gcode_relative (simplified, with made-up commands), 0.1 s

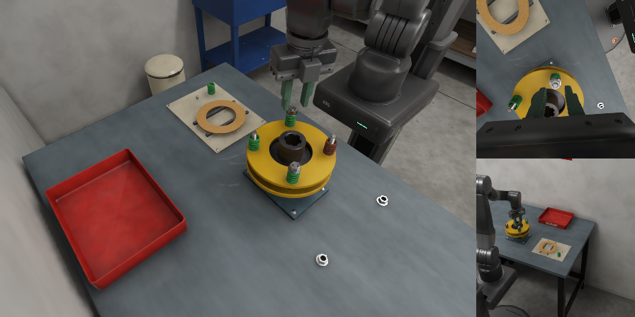R 441 7 187, 0 0 -100, -90 44 0, 31. Base. Camera 843 299 581, -41 -49 -77, -76 65 -1

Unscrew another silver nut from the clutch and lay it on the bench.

G91 G1 X-0.7 Y-0.2 Z-7.0 A0.4 B-0.1 C-0.5 S8.1
